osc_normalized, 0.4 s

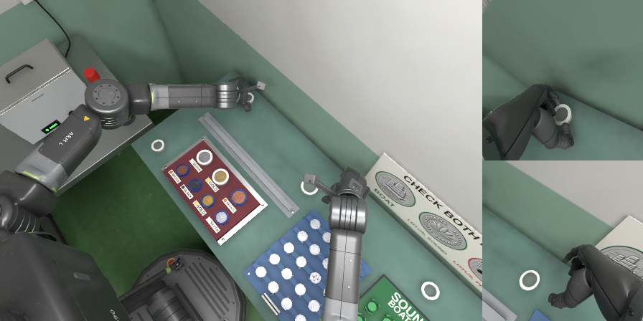R 645 -113 82, -4 24 -97, 99 16 0, 48, tips 15 4 124, 15 90 124, 6 43 74, -10 40 66, -21 39 59. L 693 309 -3, 20 -15 -97, -59 -81 0, 24, tips 17 -20 106, 16 -73 108, 6 -44 70, -10 -40 62, -21 -39 56. Base. Camera 337 -203 911, 19 35 -92, 76 -64 -9

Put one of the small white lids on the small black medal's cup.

[0.000, 0.000, 0.000, 0.000, 0.000, 0.000, 0.01, 0.000, 0.000, 0.000, 0.000, 0.000, 0.000, 0.000, 0.000, 0.000, 0.000, 0.000, 0.000, 0.000, 0.000, 0.000, -0.267, -0.109, 0.233, 0.002, -0.001, -0.170, 0.57, 0.000, 0.000, 0.000, 0.000, 0.000, 0.000, 0.000, 0.000, -0.006, 0.000, -0.006, -0.010, 0.000, -0.003, -0.006, 0.000, 0.000, 0.000]
